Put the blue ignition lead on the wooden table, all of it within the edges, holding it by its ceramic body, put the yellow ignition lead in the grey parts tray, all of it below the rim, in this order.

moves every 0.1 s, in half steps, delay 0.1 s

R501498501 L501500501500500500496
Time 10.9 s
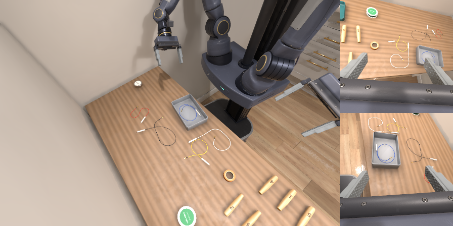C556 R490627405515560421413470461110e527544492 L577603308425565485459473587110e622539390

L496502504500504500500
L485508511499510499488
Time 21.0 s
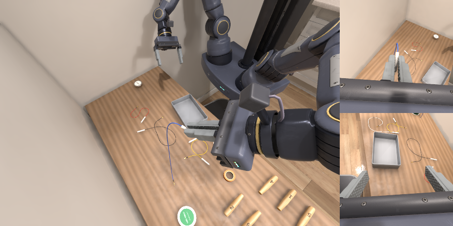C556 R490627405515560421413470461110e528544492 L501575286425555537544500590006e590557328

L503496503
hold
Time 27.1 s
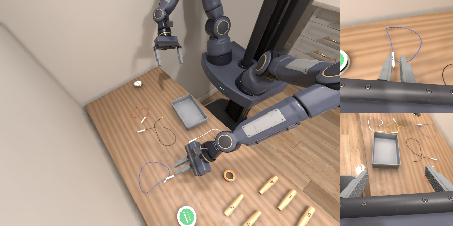C556 R489627405515560421413471461110e528544492 L493655286423560481476501597017e599572313

L604498529502538496504
L604502532502538496500
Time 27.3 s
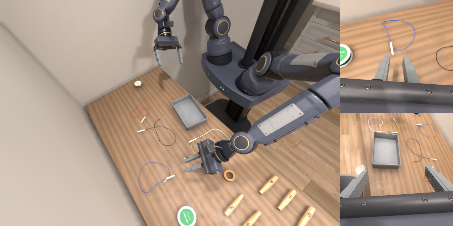C556 R490627405515560421413470461110e528544492 L503654288422562490488501599024e605567317

L601506532500538494503
L578526528499532496500
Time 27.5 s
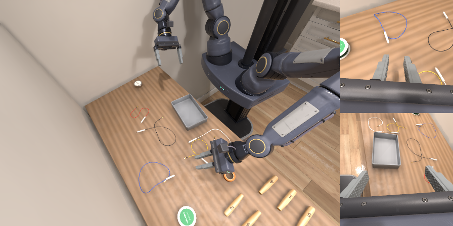C556 R489627405515560421413471461110e528544492 L513654291422563501501501600028e610564319

L546546523500524497500
L518554516501514499500
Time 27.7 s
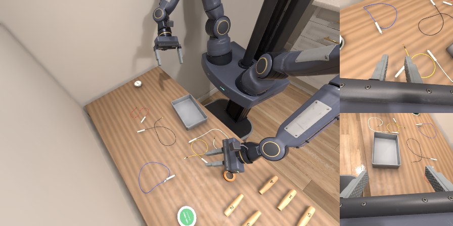C556 R490627405515560421413470461110e528544492 L521654294423564508511501599031e613563321

L495542510
L491524505500502500500
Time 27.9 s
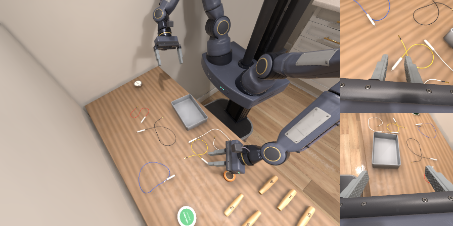C556 R489627405515560421413471461110e527544492 L524662296425564514519500598031e613567318

hold
L501500501
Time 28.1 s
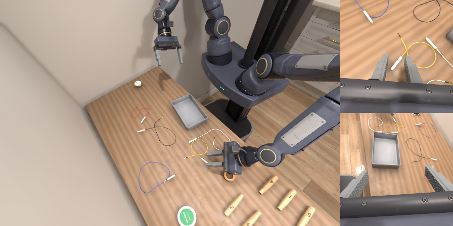C556 R489627405515560421413471461110e528544492 L523665296425564515520500598031e613570316

hold
hold
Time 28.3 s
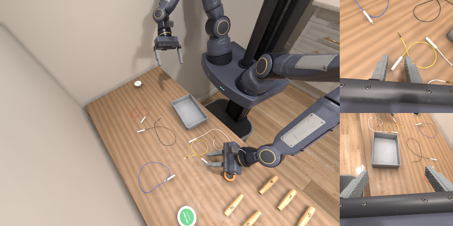C556 R490627405515560421413470461110e528544492 L523665296425564515520500598031e613570316

hold
hold
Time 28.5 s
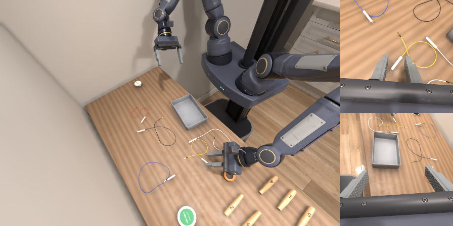C556 R490627405515560421413470461110e528544492 L523665296425564515520500598031e613570316

hold
hold
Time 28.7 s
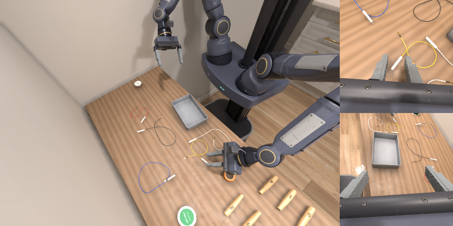C556 R490627405515560421413470461110e528544492 L523665296425564515520500598031e613570316

hold
hold
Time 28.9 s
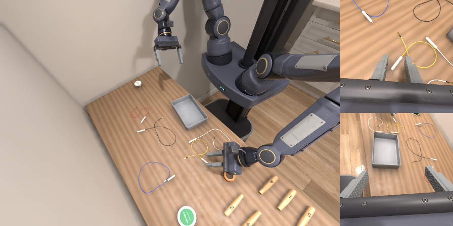C556 R490627405515560421413470461110e528544492 L523665296425564515520500598031e613570316

hold
hold
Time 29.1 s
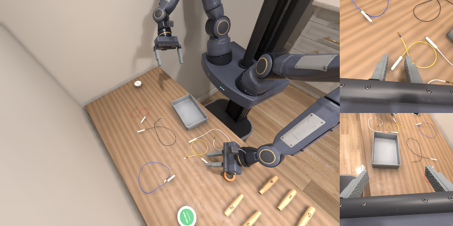C556 R490627405515560421413470461110e528544492 L523665296425564515520500598031e613570316

hold
hold
